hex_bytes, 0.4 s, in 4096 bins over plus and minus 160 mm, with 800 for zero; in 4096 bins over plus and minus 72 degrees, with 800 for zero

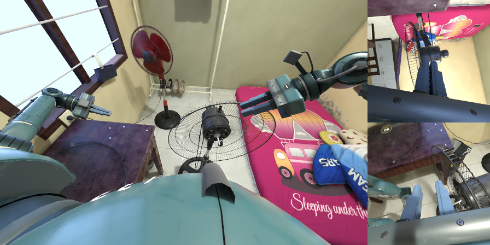R 188 258 281, -75 64 15, 20 0 98, 24. L -378 434 443, 84 54 8, 13 -34 93, 2. Base. Head 11 49. Camera 1396, 0 75 66, 100 0 0

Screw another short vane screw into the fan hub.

800800800800800800C8A800800800800800800FFF7927ED838800800
